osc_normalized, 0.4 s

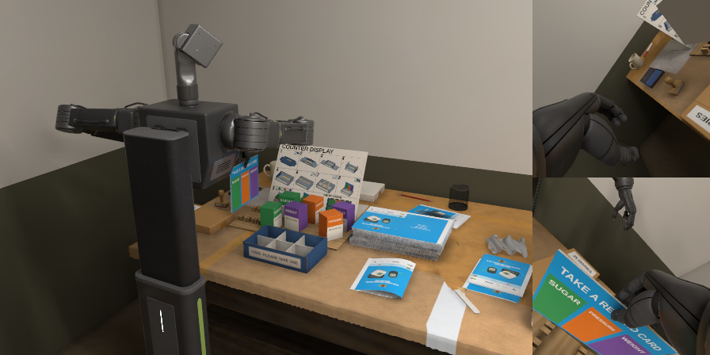R 531 137 1040, 4 9 -99, -2 100 9, 0, tips 12 35 105, 21 45 105, 6 46 105, -8 34 50, -18 33 45. L 395 458 1042, 19 16 -97, -98 9 -18, 40, tips 13 -13 104, 20 -65 106, 5 -66 105, -9 -34 55, -18 -33 50. Base. Camera -1116 -993 1672, 80 50 -33, 52 -86 -3

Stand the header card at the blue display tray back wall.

[-0.060, -0.154, 0.260, 0.002, -0.002, -0.414, 1.00, 0.000, 0.000, 0.000, 0.000, 0.000, 0.000, 0.000, 0.000, 0.000, -0.006, 0.005, -0.010, -0.002, 0.003, -0.010, 0.000, 0.000, 0.000, 0.000, 0.000, 0.000, 0.01, 0.000, 0.000, 0.000, 0.000, 0.000, 0.000, 0.000, 0.000, 0.000, 0.000, 0.000, 0.000, 0.000, 0.000, 0.000, 0.000, 0.000, 0.000]
